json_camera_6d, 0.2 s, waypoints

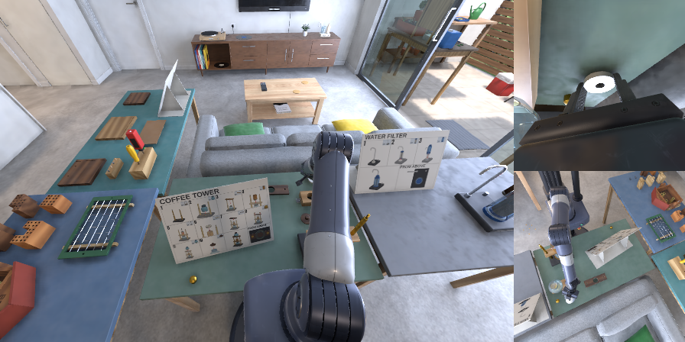R 313 45 1065, 31 29 90, -78 -47 42, 52. Base. Camera 845, 0 -66 -75
{"arm": {"position": [0.313, 0.045, 1.065], "rotation": [-0.550, 0.831, -0.081, -0.775, -0.472, 0.420], "gripper": 0.052}, "base": [0.000, 0.000, 0.000]}

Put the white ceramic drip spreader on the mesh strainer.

{"arm": {"position": [0.313, 0.041, 1.061], "rotation": [-0.551, 0.831, -0.082, -0.775, -0.473, 0.419], "gripper": 0.042}, "base": [0.000, 0.000, 0.000]}
